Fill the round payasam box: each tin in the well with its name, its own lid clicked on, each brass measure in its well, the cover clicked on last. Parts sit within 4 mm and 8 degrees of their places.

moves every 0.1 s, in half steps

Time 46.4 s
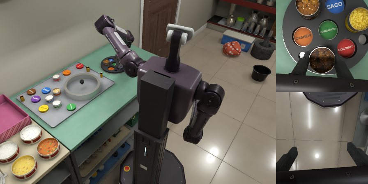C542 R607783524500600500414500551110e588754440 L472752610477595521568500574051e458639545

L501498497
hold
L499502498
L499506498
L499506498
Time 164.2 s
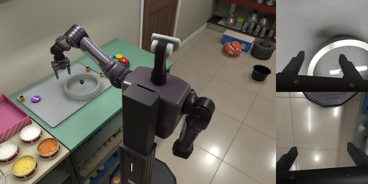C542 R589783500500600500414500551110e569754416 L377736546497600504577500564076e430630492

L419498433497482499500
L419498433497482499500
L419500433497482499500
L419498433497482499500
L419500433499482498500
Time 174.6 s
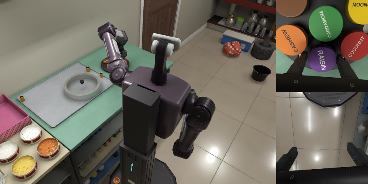C542 R589783500500600500414500551110e569754416 L473756610500600500580500560063e461648541

hold
hold
hold
hold
hold
L501482497
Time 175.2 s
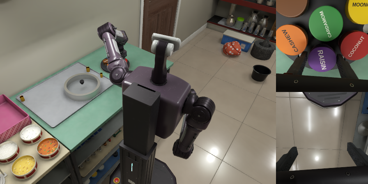C542 R589783500500600500414500551110e569754416 L473755610500600500580500560063e461648541

L500466496
L500452496
L500450496500500500476
L501458497
L501470497
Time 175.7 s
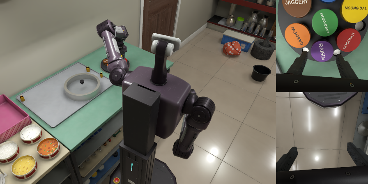C542 R589783500500600500414500551110e569754416 L473745610500600500580499560063e461642537

L499484498
L499494498
hold
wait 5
L503498497
hold
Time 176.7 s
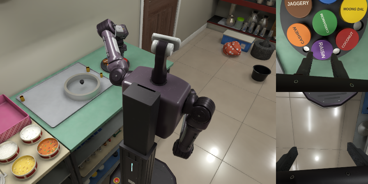C542 R589783500500600500414500551110e569754416 L473743610500600500580500560039e461641537

hold
hold
B496501502
B484503509
B469505519
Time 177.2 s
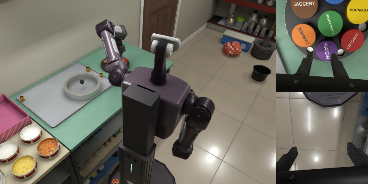C542 R585784499499600499413500550110e568754415 L468743606500600500579500562039e458641534

B456506526
B449507529
B451507528
B461506523
B475504515
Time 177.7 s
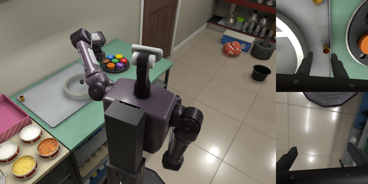C542 R562783483500600500409500541110e554754399 L434742578501600501572499569039e433641507

B491501506
hold
hold
hold
hold
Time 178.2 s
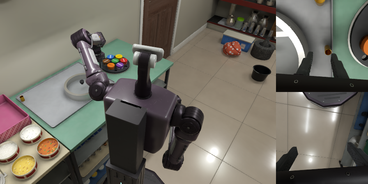C542 R563784484500600500409500540110e553754398 L434743579500600500572500570039e431641505

hold
hold
hold
hold
hold
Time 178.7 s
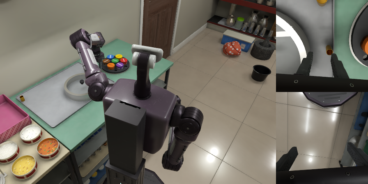C542 R562784484500600500408500540110e553754398 L434743578500600500572500570039e431641505

L489480489500498500500
L474464482500494500500
L447466467500488500500
L422478453500482500500
L408488445500480500500
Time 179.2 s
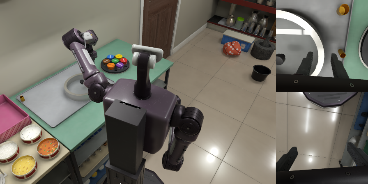C542 R562783483500600500408500540110e553754398 L420736570501600500564499577039e424638498

L406494444500478500500
L408496445498478501500
L408498445499478503500
L406498446501478502500
L408498443500478500500
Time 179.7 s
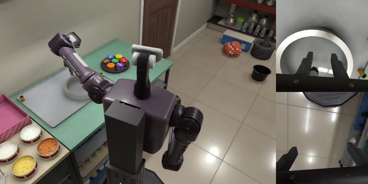C542 R562784483500600500409500540110e553754398 L394736556500600500546500589039e411638485

L406498444500480500500
L406496444500480500500
L408498443498478501500
L408498445499478503500
L406498446501478502500
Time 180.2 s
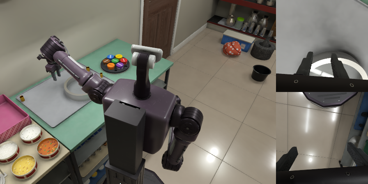C542 R562783483500600500409500540110e553754398 L367736541500600500527500596039e404640476

L406498444500478500500
L406498444500480500500
L408496445501480502500
L408498445501478502500
L408498445498478501500
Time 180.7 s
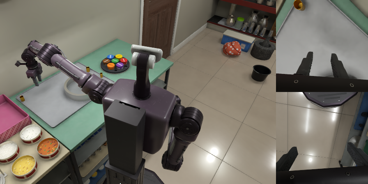C542 R562783483500600500408500540110e553754398 L341736526500600500506499600039e399645473

L406500444498478501500
L408504445501480502500
L417518450501482502500
L428532457500482500500
L454540470500488500500
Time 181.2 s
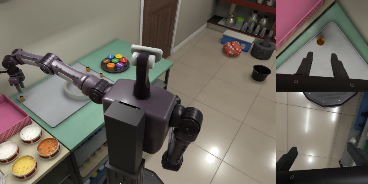C542 R562783483500600500408500540110e553754398 L318742513501600500488500599039e395662479

L481538484
L495520493
hold
hold
hold
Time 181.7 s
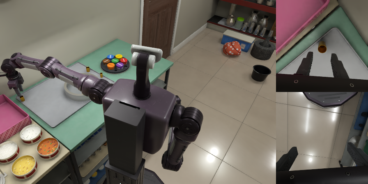C542 R562783483500600500409500540110e553754398 L317746512500600500488500599039e394668479

L503518497
L503540497
L501548497
L501544497501498502476
L502526495
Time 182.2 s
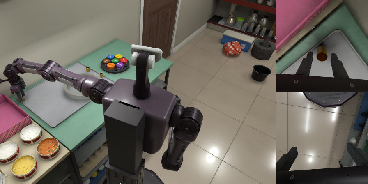C542 R562783483500600500408500540110e553754398 L317757512500600500487500599039e393674480

L503508497500500500500
hold
hold
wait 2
L502498495500500500493
hold
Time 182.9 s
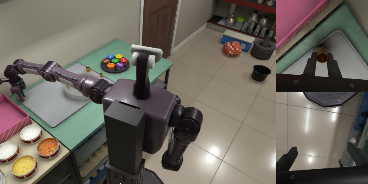C542 R562783483500600500408500540110e553754398 L316757512500600500487500599021e393675480

hold
hold
hold
L504498494
L506498493
hold
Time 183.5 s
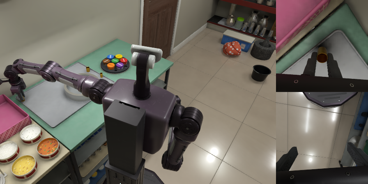C542 R562783483500600500408500540110e553754398 L317757512500600500487500599021e393675480

hold
hold
L505474496
L507448497
L518422502501502502500
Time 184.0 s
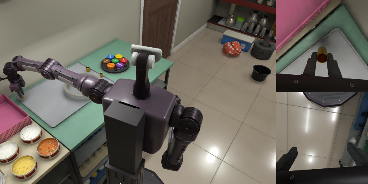C542 R562783483500600500408500540110e553754398 L317750512500600500487500599021e393671479

L536412510500504500500
L557418521502506499500
L577436528500508500500
L588456535500510500500
L593474537499512498500
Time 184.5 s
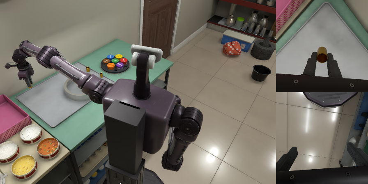C542 R562784483500600500409500540110e553754398 L336733520499600500495500600021e397648473

L597488540499512498500
L599494541499510498500
L599496541501510497500
L597498540502512499500
L597498540502512499500e510486505
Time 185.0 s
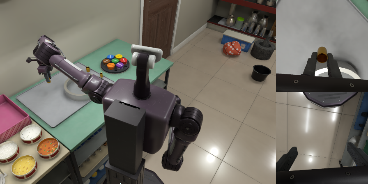C542 R562783483500600500408500540110e553754398 L363732533500600500506500600021e400641468

L597498540500512500500
L594498539500510500500
L586498535499510498500
L566498526501508497500
L545500517502506499500
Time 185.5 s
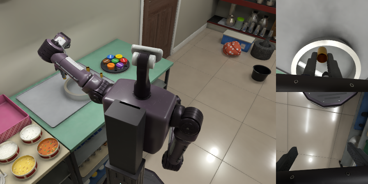C542 R562784484500600500409500540110e553754398 L385732543500600500515500599021e403639471

L522498507
hold
hold
hold
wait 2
L500498500
